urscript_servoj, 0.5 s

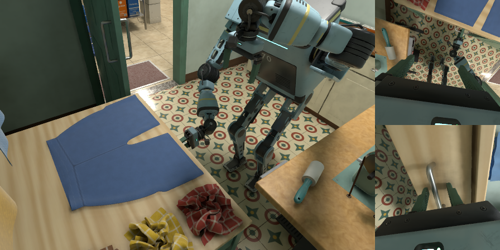R joints 63 8 -79 57 -51 -58 24, 632 -76 63, 97 -7 -21, 21 -2 98, 44. L joints 147 24 -94 82 115 -101 59, 520 117 550, 1 0 -100, -1 -100 0, 110. Torso joints 390. Base. Camera 1137 569 974, -49 -55 -68, -77 63 4
servoj([1.1074, 0.1382, -1.3865, 0.9932, -0.8835, -1.0120, 0.4175]) # right
rq_move(153) # right
servoj([2.5626, 0.4240, -1.6323, 1.4376, 2.0022, -1.7650, 1.0365]) # left
rq_move(0) # left
set_torso([0.390])
set_base([0.000, 0.000, 0.0000])

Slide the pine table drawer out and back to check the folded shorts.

servoj([1.1065, 0.1356, -1.3878, 0.9866, -0.8912, -1.0134, 0.4228]) # right
rq_move(255) # right
servoj([2.5628, 0.4247, -1.6322, 1.4392, 2.0024, -1.7647, 1.0374]) # left
set_base([0.000, 0.000, -0.0002])
